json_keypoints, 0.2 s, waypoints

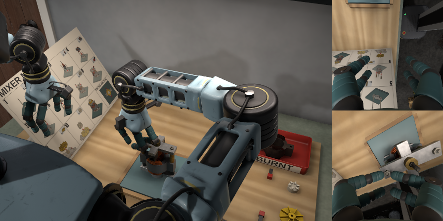R 441 -28 143, 0 1 -100, -49 -87 0, 10, tips 19 -14 109, 19 13 109, -19 12 108, -19 -12 109. L 391 194 215, 1 -1 -100, -100 6 -1, 74, tips 18 45 131, 19 -45 131, -19 -45 131, -19 45 131. Base. Camera -116 -324 780, 72 27 -64, 34 -94 -1
{"right": {"points": [441.0, -28.9, 263.4, 448.0, -14.9, 143.5, 433.2, -41.6, 143.4], "thumb": [18.6, -13.5, 109.0], "index": [18.6, 13.2, 108.8], "middle": [-18.6, 12.4, 108.4], "ring": [-18.6, -12.4, 108.7]}, "left": {"points": [390.8, 194.5, 334.9, 344.4, 196.5, 214.6, 438.5, 191.2, 215.1], "thumb": [18.4, 45.2, 131.0], "index": [18.6, -45.2, 131.0], "middle": [-18.6, -45.0, 131.0], "ring": [-18.6, 45.1, 131.0]}, "base": [0.0, 0.0, 0.000]}

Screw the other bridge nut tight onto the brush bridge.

{"right": {"points": [440.5, -27.5, 264.0, 446.8, -16.9, 144.0, 434.2, -39.0, 144.1], "thumb": [18.6, -10.5, 109.1], "index": [18.6, 10.5, 108.8], "middle": [-18.6, 6.9, 108.6], "ring": [-18.6, -5.8, 108.8]}, "left": {"points": [390.8, 194.8, 334.7, 343.7, 196.9, 214.4, 439.2, 191.5, 215.0], "thumb": [18.2, 45.6, 130.5], "index": [18.6, -45.5, 131.0], "middle": [-18.6, -45.0, 130.9]}, "base": [-0.4, -0.5, 0.000]}
